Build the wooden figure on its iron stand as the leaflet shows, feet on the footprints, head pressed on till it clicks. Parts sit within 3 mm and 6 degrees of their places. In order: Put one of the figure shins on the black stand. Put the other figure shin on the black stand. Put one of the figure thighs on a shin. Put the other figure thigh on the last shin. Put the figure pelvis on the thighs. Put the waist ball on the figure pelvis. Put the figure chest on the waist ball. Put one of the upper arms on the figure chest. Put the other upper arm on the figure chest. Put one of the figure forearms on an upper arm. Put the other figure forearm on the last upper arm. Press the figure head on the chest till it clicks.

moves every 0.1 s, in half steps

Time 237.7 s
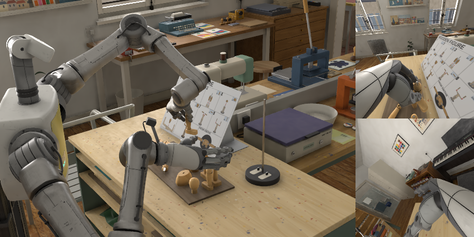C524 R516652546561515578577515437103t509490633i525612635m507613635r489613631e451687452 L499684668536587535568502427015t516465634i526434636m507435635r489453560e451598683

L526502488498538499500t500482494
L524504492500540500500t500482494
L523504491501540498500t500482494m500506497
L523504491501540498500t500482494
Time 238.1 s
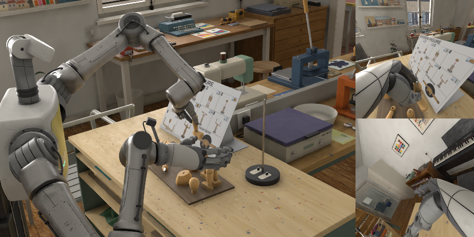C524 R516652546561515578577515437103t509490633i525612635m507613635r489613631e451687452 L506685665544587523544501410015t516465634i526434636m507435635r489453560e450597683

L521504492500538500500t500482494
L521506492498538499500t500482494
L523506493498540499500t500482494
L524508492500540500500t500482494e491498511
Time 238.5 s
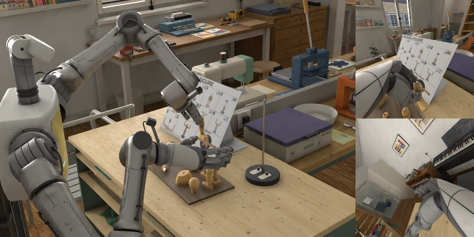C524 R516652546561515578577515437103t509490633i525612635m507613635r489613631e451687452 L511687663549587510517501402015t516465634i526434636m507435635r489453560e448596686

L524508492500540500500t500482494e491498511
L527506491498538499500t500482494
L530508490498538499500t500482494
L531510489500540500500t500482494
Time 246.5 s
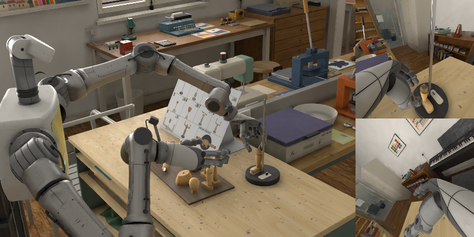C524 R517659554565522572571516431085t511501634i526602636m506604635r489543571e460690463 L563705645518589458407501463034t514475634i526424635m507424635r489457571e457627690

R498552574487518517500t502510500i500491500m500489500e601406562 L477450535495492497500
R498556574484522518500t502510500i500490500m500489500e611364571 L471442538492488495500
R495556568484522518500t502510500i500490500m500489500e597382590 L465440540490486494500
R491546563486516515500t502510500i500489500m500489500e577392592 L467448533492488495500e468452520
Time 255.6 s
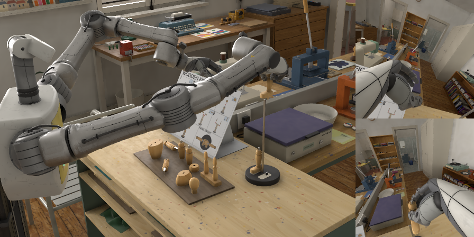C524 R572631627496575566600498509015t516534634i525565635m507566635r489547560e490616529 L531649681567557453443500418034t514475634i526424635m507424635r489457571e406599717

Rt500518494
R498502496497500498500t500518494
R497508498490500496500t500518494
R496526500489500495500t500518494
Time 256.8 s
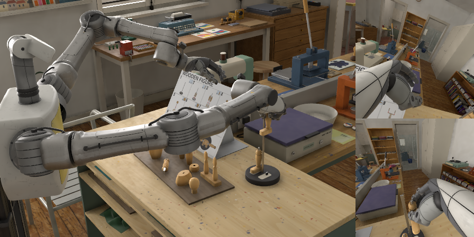C524 R572669627498579561600496509015t516534634i525565636m507566635r489547560e493630525 L531649681567557453443500418034t514475634i526424635m507424635r489457571e406599717

R498592496t499518494
R498590496t499518494
R497590498t499518494
R497590498t499518494
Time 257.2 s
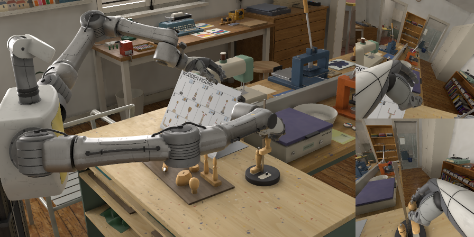C524 R572689627497579561600496509015t516534634i525565636m507566635r489547560e494641525 L531649681567557453443500418034t514475634i526424635m507424635r489457571e406599717

R497592498t499518494
R495582497t499518494
R495568497t499518494
R498542496t499518494
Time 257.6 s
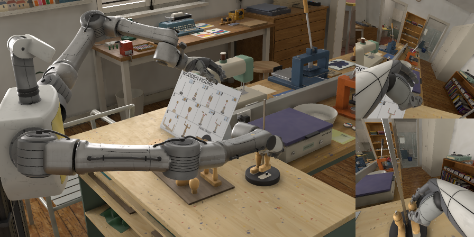C524 R572706627497579561600496509015t516534634i525565636m507566635r489547560e493651527 L531649681567557453443500418034t514475634i526424635m507424635r489457571e406599717

R497518498t499518494
Rt499518494
Rt499518494
Rt499518494
Rt499518494
Rt498518494
R495494497t498518494
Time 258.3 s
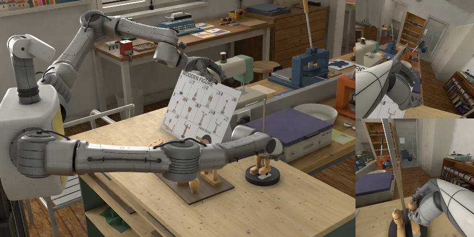C524 R572707627498579561600496509015t516534634i525565636m507566635r489547560e493653527 L531649681567557453443500418034t514475634i526424635m507424635r489457571e406599717

Rt498518494
Rt498518494
Rt498518494
Rt498518494
Rt498518494m500492497
R498502496t498518494
R498504496500502500500t498518494
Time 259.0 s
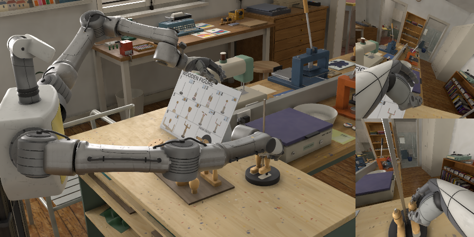C524 R572707627498579561600496509015t516534634i525565636m507566635r489547560e493653527 L531649681567557453443500418034t514475634i526424635m507424635r489457571e406599717

R497506498t498518494
R496502500t498518494
R497504498t498518494
R498504496t498518494
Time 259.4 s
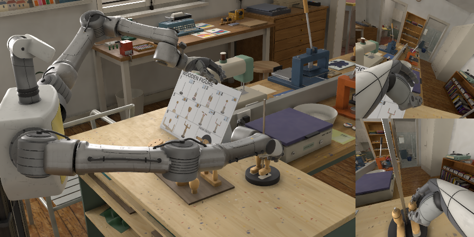C524 R572708627498579561600496508015t516534634i525565636m507566635r489547560e493654528 L531649681567557453443500418034t514475634i526424635m507424635r489457571e406599717

R496504495t498518494
R495504497t498518494
Rt498518494
Rt498518494
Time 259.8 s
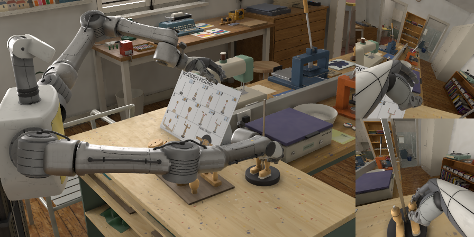C524 R572710627498579561600496508015t516534634i525565636m507566635r489547560e493655528 L531649681567557453443500418034t514475634i526424635m507424635r489457571e406599717

Rt498518494
R497496498t498518494
Rt498518494
R497502498t497518494
R497506498t497518494
R497506498t497518494
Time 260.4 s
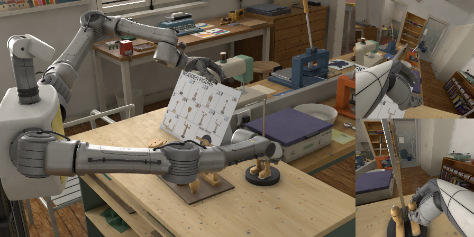C524 R572711627498579561600496508015t516534634i525565636m507566635r489547560e493655528 L531649681567557453443500418034t514475634i526424635m507424635r489457571e406599717

R497502498t498513496i499493498m500494497
R495500497t499505499i500498499m500498499
R495500497t500499500i500501500m500501500
hold
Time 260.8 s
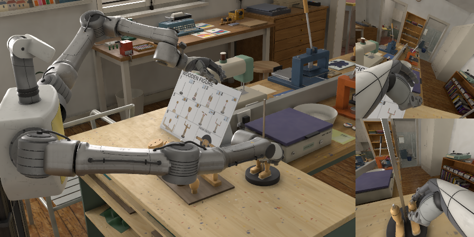C524 R572711627498579561600496508018t516533634i526567636m507568635r489547560e493656528 L531649681567557453443500418034t514475634i526424635m507424635r489457571e406599717

Rt500499500i499501500m500501500
Rm500501500
Rt500498500i500503500m500503500
Rt499493500i500508500m500507500r500499503
Rt499493500r500499506
Rt499496500r500499506
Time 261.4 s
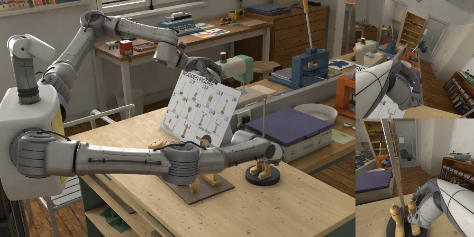C524 R572712627498579561600496508031t515526634i525574636m507574635r489546563e493656528 L531649681567557453443500418034t514475634i526424635m507424635r489457571e406599717

Ri500501500r500499506
R496494495t500501500r500498504
R497476482r500498504
R495456466t500499500i500501500m500501500
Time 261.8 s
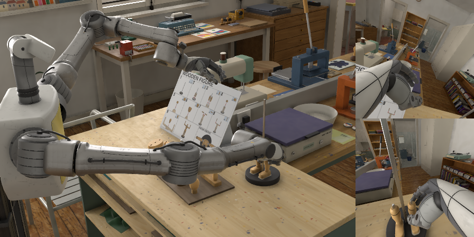C524 R572710626498579561600496508033t515526634i525576636m507575635r489544570e493655527 L531649681567557453443500418034t514475634i526424635m507424635r489457571e406599717

R480442461503502499500t499496500i500504500m500505500
R454442471504506500500e504424448
R423450491506510502500e501410461
R396462510508512503500e499422476
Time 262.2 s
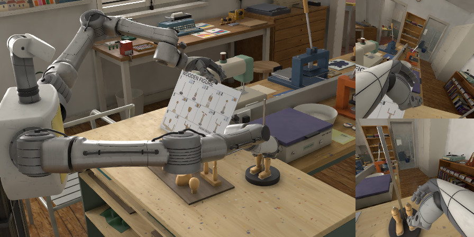C524 R564699621501577564600496503041t514522634i525579636m507580635r489543571e494639516 L531649680567557453443500418034t514475634i526424635m507424635r489457571e406598718

R384472519510512504500t500499500e496456476 L497498498500498500500
R383476520508512503500e496478481
R384478519506510502500
R384480519503508502500 L499498497
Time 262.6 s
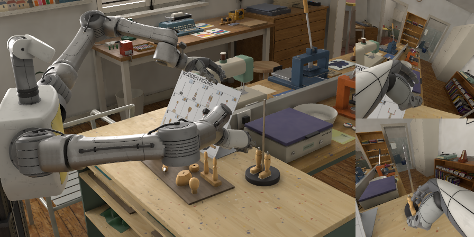C524 R541694625507573568600496494042t514522634i525580636m507580635r489543571e493632511 L531649681568557453444500417034t514475634i526424635m507424635r489457571e406599717

R383486520503506502500
R382494525505506503500
R384504530506508502500
R387512537506508502500
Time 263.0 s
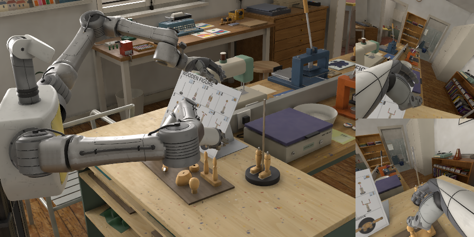C524 R518692629510570570599498488042t514522634i525580636m507580635r489543571e494634514 L531649681568557454444500417034t514475634i526424635m507424635r489457571e406599717

R393524546509510501500
R402536554509512501500
R425552562506510502500
R452562564504506500500
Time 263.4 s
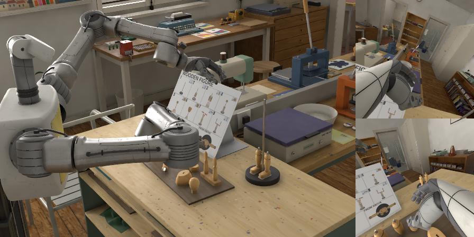C524 R499699640515566573598499481042t514522634i525580636m507580635r489543571e493645530 L531649681568557454444500417034t514475634i526424635m507424635r489457571e406599717

R480560554
R497546538
R501526517
hold
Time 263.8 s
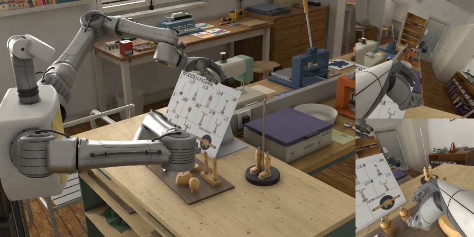C524 R497709649515566574598500480042t514522634i525580636m507580635r489543571e491653540 L531649681568557454444500417034t514475634i526424635m507424635r489457571e406599717

hold
hold
R498498499
hold
R500498500
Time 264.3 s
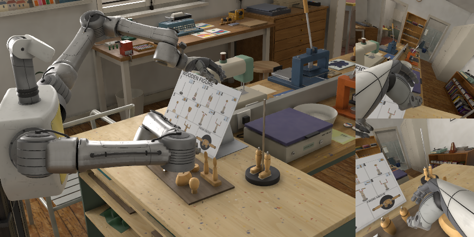C524 R496710649515566574598499480042t514522634i525580636m507580635r489543571e491653540 L531649681568557454444500417034t514475634i526424635m507424635r489457571e406599717

R500498500
hold
hold
R503518514500504500500t500503500i500497500m500498500
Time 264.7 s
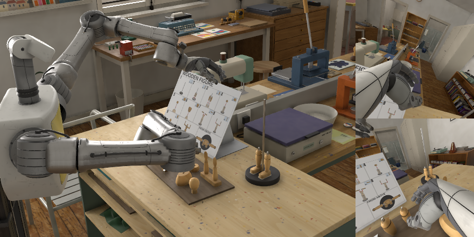C524 R497710650516566574598499480042t514522634i525579636m507580635r489543571e491653540 L531649681568557454444500417034t514475634i526424635m507424635r489457571e406599717

R505536529t500504499
R505540534502504501500t501509498i500495499m499496499r500500498
R503534528t500501500i500499500m500499500r501500500
R502530523500502500500i500501500m500499500r500500501
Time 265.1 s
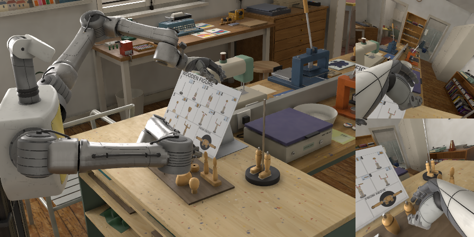C524 R498718657517565574597500477033t515527634i525576635m507577635r490543571e489659547 L531649681568557454444500417034t514475634i526424635m507424635r489457571e406599717

R503524518r500500501
R501514510
Rt500499500
R499498497
Rt500502500i500498500m500498500
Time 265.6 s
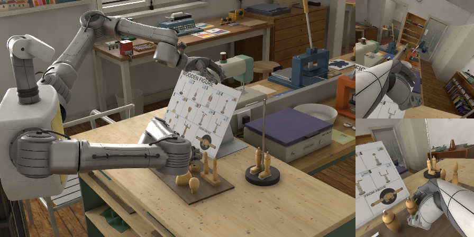C524 R499721659517566573597500477036t514525634i525577636m507577635r489543571e487662550 L531649681568557454444500417034t514475634i526424635m507424635r489457571e406599717

Rt501505500i500494500m500495500
hold
Rt501504500i500494500m500495500
Rt501504500i500494500m500495500
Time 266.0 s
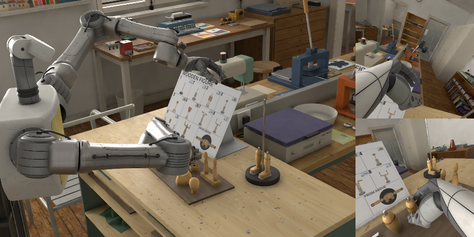C524 R499721659517566573597500477025t515529634i525571636m507571635r489543571e487662550 L531649681568557454444500417034t514475634i526424635m507424635r489457571e406599717

Rt500501500i500494500m500495500
Rt500499500i500500499m500495500
Rt501506499i500497499m500499499
Rt501514496i499494498m500497498r500501497
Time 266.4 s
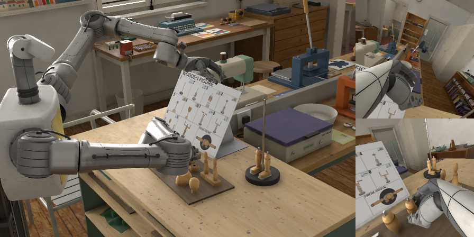C524 R499721659517566573597500477023t515529634i526569636m507569635r489543571e487662550 L531649681568557454444500417034t514475634i526424635m507424635r489457571e406599717

Rt502521494i499490498m499494497r500500497
Rt502519494i498490497m499492497r500500497
Rt502518495i498488497r500500497
Rt501518495m500492497r500500497
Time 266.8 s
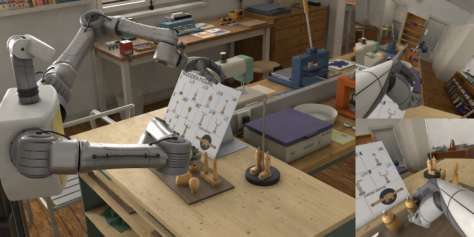C524 R499721659517566573597500477021t515531634i526569636m506568635r489544567e487662550 L531649681568557454444500417034t514475634i526424635m507424635r489457571e406599717

Rt501518495r500500497
Rt501518495r500501497
R498494499t501519495r500501497
R499474497t501519494r500501497
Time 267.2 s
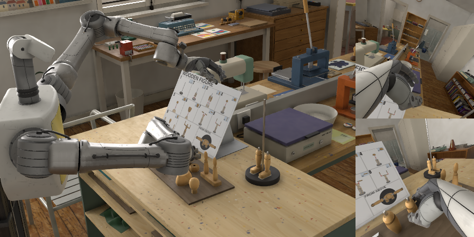C524 R499720659517566573597500477021t515531634i526568636m507568635r489545563e487662550 L531649681568557454444500417034t514475634i526424635m507424635r489457571e406599717

R505450496t501519494
R516436489t501519494i498489496r500501498
R530432483500498500500t501519494
R547426475500496500500t501519494r500502499
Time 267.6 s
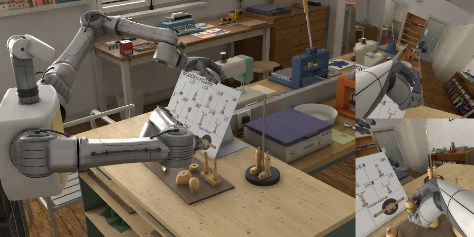C524 R504708657517566573597500478021t515531634i526568636m507568635r489546561e490654546 L531649681568557453444500417034t514475634i526424635m507424635r489457571e406599717

R559418471503496499500t501519494
R566414466503496499500t501519495
R572412465500494500500t501518495
R572412465500494500500t501518494
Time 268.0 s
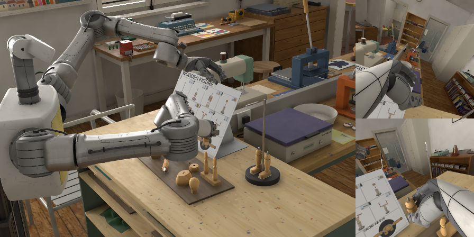C524 R518690651515566574598500481021t515531634i526568636m507568635r489547560e493641535 L531649681568557454444500417034t514475634i526424635m507424635r489457571e406599717

R569412466t501519494
R569414466501496498500t501519494
R570414464501494498500t501519495
R570412464t501519495
